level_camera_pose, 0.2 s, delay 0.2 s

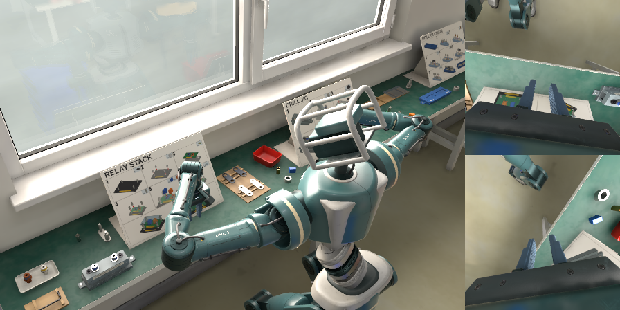R 424 1099 1415, 0 100 1, -99 0 16, 28. L -136 1089 1060, -2 100 2, -84 -1 -54, 28. Base. Camera 1229, 0 61 79, 100 0 0
R606775604500600501401500516028 L466772515498600502416499446028 B500500500

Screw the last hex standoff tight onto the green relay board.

B500568500
